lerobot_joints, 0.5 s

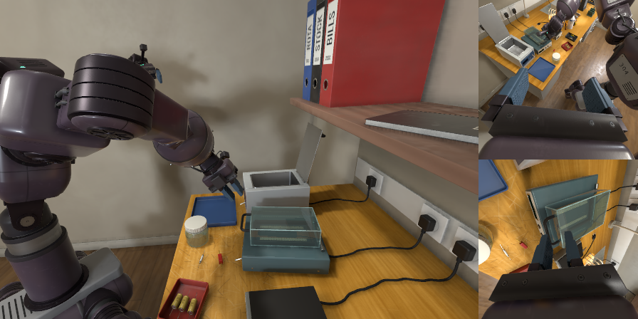R joints 77 111 -88 131 -131 64 19, 488 -515 968, 36 -43 -83, 51 -65 56, 24. L joints 80 36 -11 102 -65 88 -26, 554 38 1307, -27 -87 -42, -95 31 -4, 94. Torso joints 194. Camera 51 -942 1320, 68 63 -37, 66 -75 -5
{"right_j1.pos": 76.6, "right_j2.pos": 110.7, "right_j3.pos": -88.4, "right_j4.pos": 130.8, "right_j5.pos": -131.2, "right_j6.pos": 63.7, "right_j7.pos": 19.0, "right_grip.pos": 25, "left_j1.pos": 79.6, "left_j2.pos": 35.7, "left_j3.pos": -10.8, "left_j4.pos": 102.0, "left_j5.pos": -65.0, "left_j6.pos": 88.0, "left_j7.pos": -25.5, "left_grip.pos": 100, "t1.pos": 194.1}

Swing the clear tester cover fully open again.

{"right_j1.pos": 71.8, "right_j2.pos": 109.9, "right_j3.pos": -91.3, "right_j4.pos": 127.5, "right_j5.pos": -129.0, "right_j6.pos": 56.2, "right_j7.pos": 18.1, "right_grip.pos": 25, "left_j1.pos": 79.6, "left_j2.pos": 35.7, "left_j3.pos": -10.7, "left_j4.pos": 102.1, "left_j5.pos": -65.0, "left_j6.pos": 88.0, "left_j7.pos": -25.4, "left_grip.pos": 100, "t1.pos": 194.1}
